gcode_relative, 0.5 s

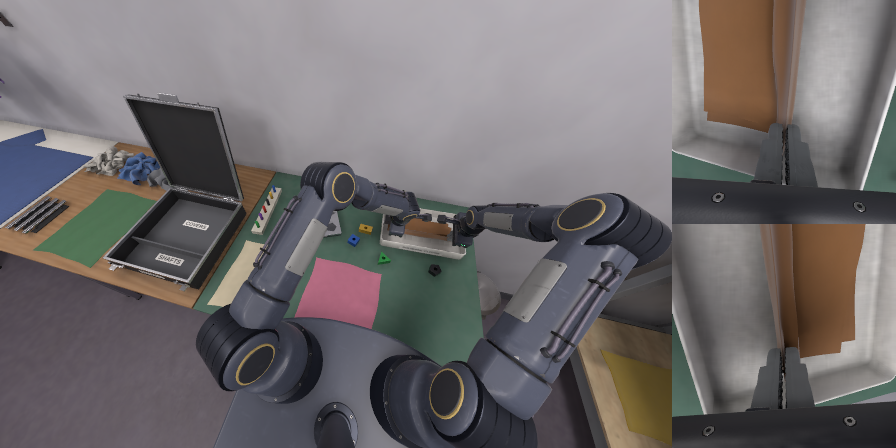R 596 -299 844, 30 1 -95, 95 3 30, 3. L 588 -81 842, 30 1 -95, -95 -3 -30, 3. Base. Head 14 54. Camera 45 16 1576, 56 14 -81, 24 -97 0

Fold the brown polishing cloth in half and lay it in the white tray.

T1 G91 G1 X-11.9 Y-1.0 Z-14.2 A0.0 B0.0 C0.0 S5.7
T2 G91 G1 X-11.5 Y-0.4 Z-13.4 A0.0 B0.0 C0.0 S5.4
